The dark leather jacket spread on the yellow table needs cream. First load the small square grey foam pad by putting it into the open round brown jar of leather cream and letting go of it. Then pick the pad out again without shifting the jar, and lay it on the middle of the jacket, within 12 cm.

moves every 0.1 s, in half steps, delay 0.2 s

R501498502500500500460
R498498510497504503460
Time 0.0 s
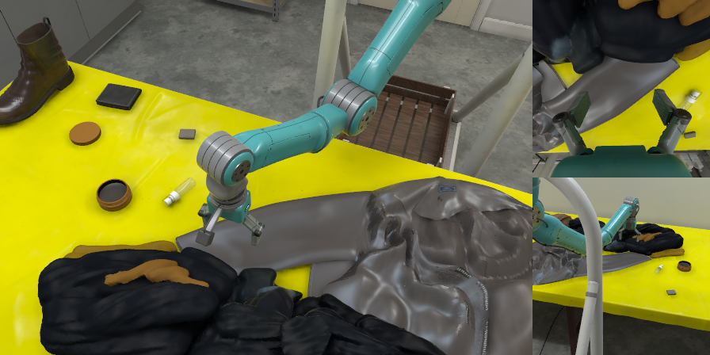C551 R484691367500600500408500538096

R492498523492508508460
R488500542489516511500
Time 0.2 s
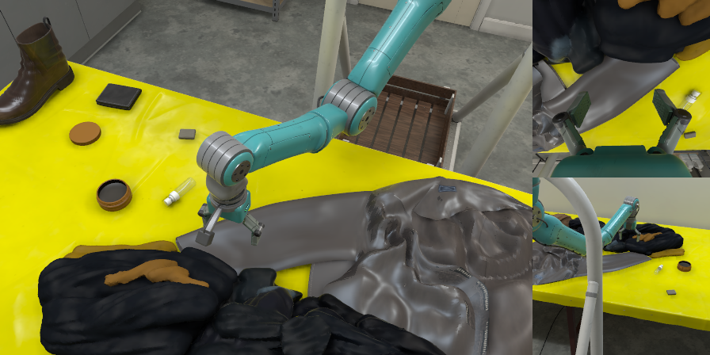C551 R484691367500600500408500539096

R480500561490524513463
R472500577491528510500
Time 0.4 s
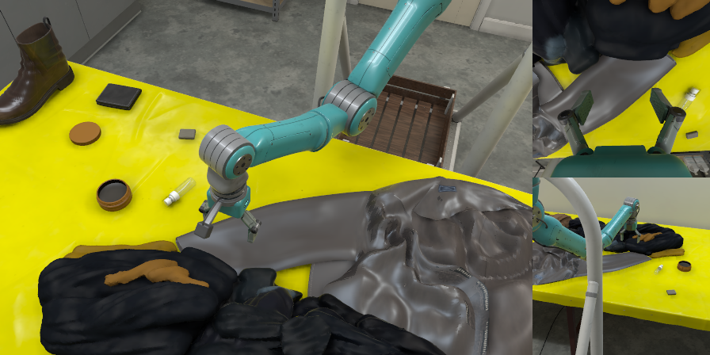C551 R482692370496600496409498542082

R467502590493532509500
R465504597495536509500
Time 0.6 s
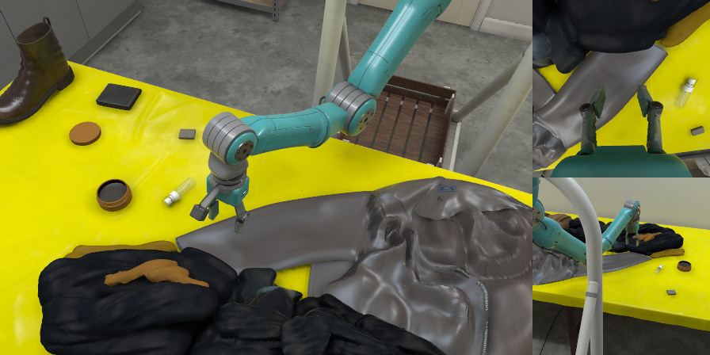C551 R480692378491599493414496551052

R465504597496538506500
R465502597497538503500
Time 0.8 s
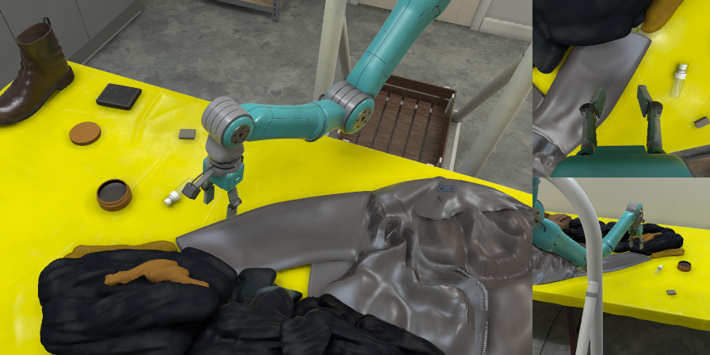C551 R476692388487599492422495562052

R465502597497538503500
R466502599498538505500
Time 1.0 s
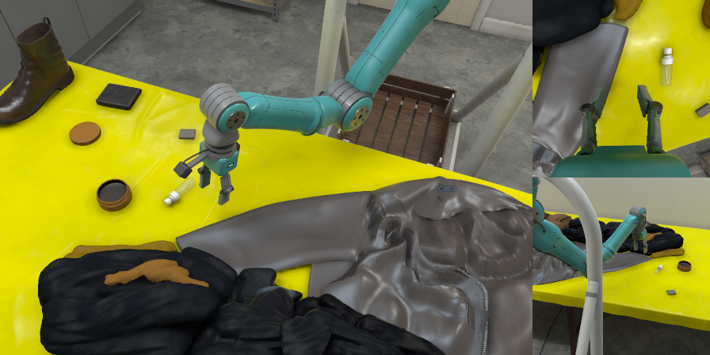C551 R471693398484598492432495573052

R466502599498538505500
R465502597496538506500
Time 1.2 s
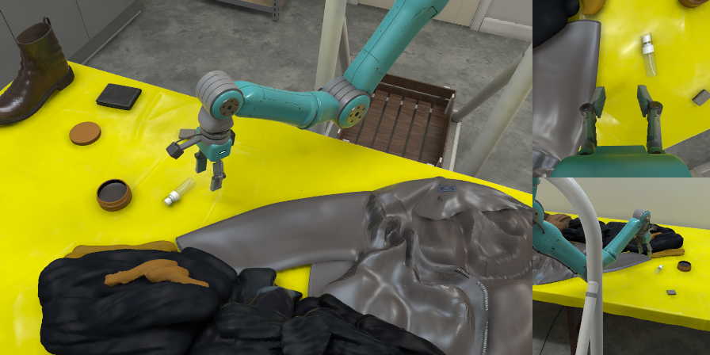C551 R467693409481598493444495582052

R466502595495536509500
R467504597495536509500
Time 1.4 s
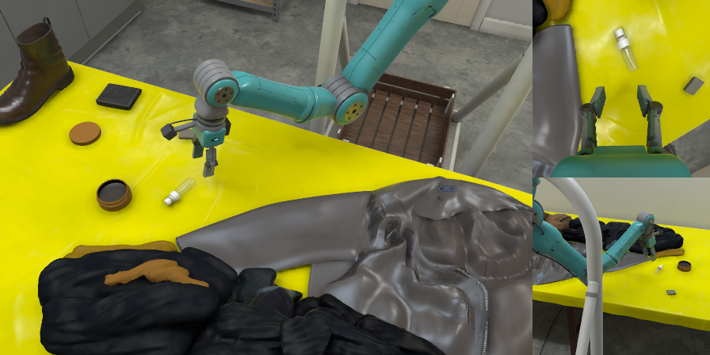C551 R463694420479598495456495590052

R464506600495536509500
R463508603496534510500
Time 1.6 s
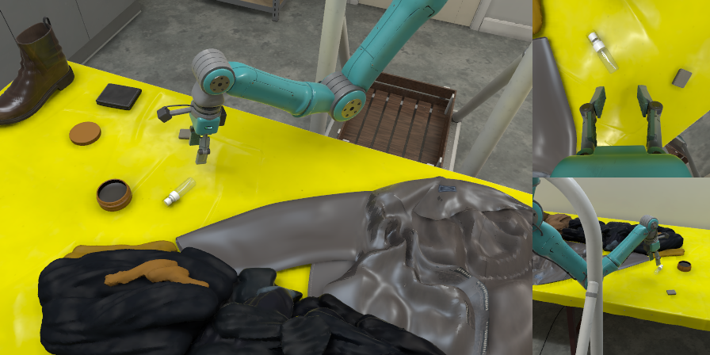C551 R459695430475597496469496595052

R465514602496532510500
R469520591497528508500
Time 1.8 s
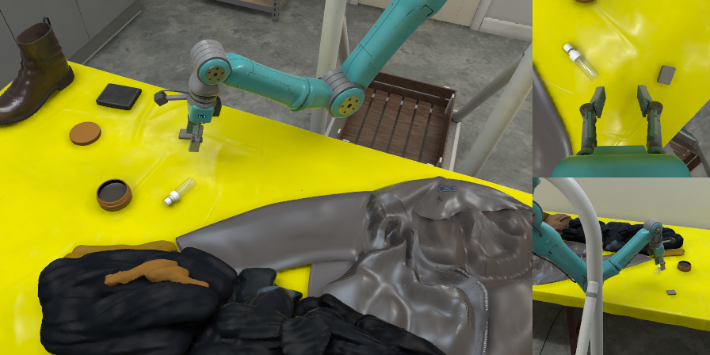C551 R455695442471596497483498598052

R475524578498520505500
R480524561500510504500
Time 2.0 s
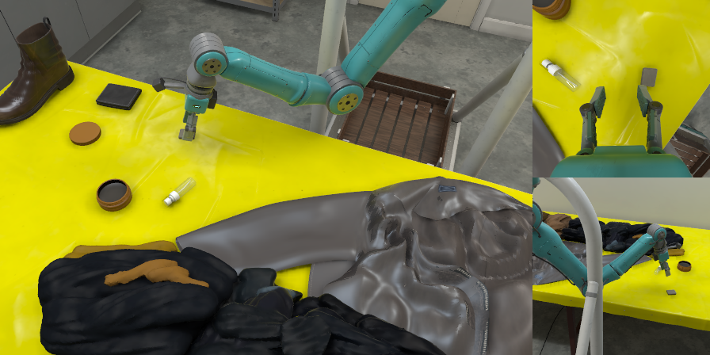C551 R451698452468595499495499600052

R486522543499504503500
R493514525
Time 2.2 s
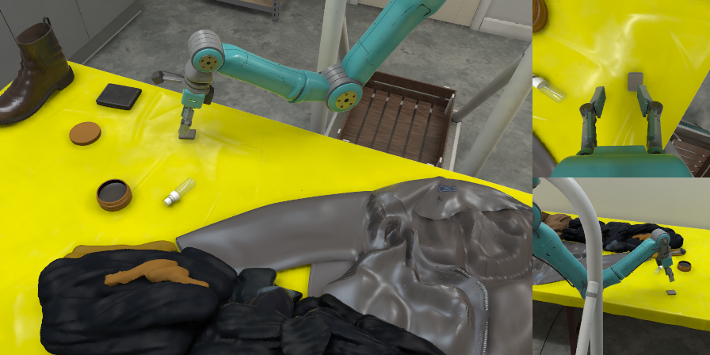C551 R448701460467594501501500600052

R499504509
hold
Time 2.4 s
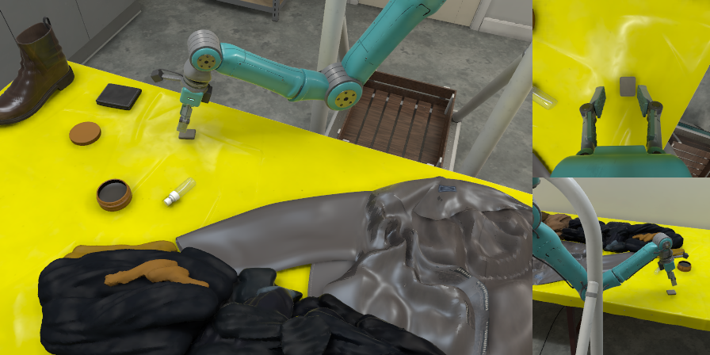C551 R446703464466594500502500600052

hold
hold
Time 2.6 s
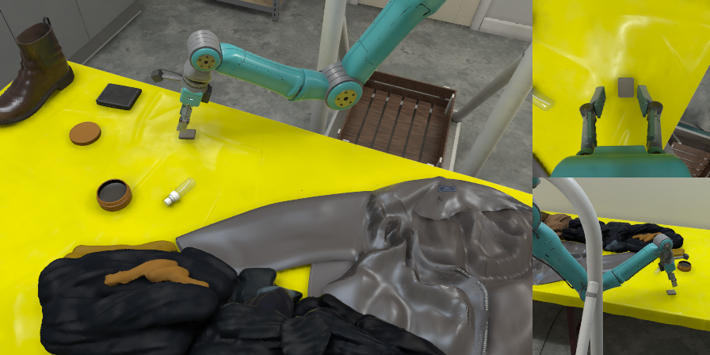C551 R446704465466594500502500600052

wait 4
R503496501
R503494501
hold
hold
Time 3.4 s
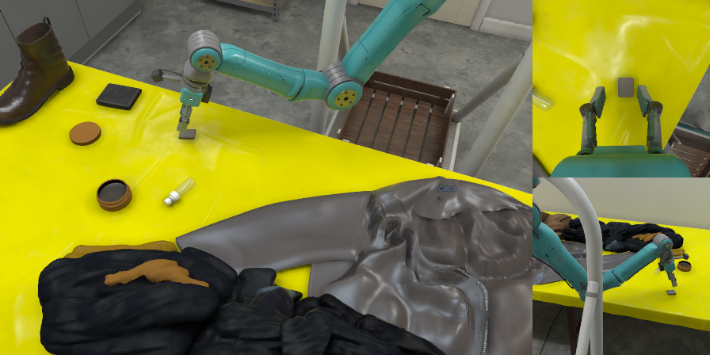C551 R446703465466594501502500600052

R502500504
R502510506500502500500
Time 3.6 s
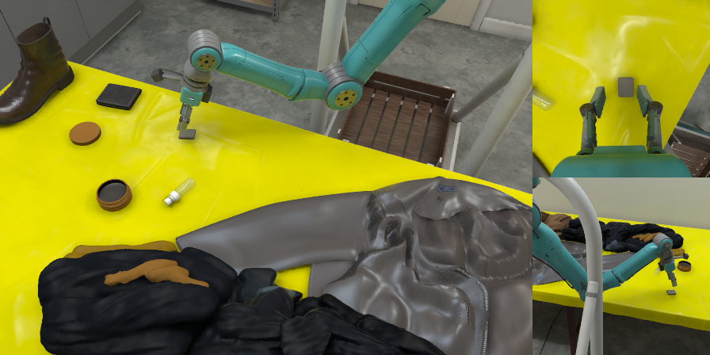C551 R446703465466594501502500600052

R506524508
R507536510500502500500
